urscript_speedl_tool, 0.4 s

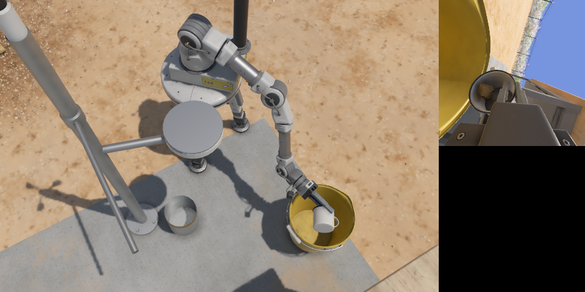R 406 1568 484, 68 10 -73, 21 -98 6, 13. Camera 1936, -2 90 44, 100 2 0

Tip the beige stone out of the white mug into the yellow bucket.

speedl(in_tool([0.034, -0.020, -0.017, -0.04, -0.13, -0.72]), a=5)
rq_move(254)
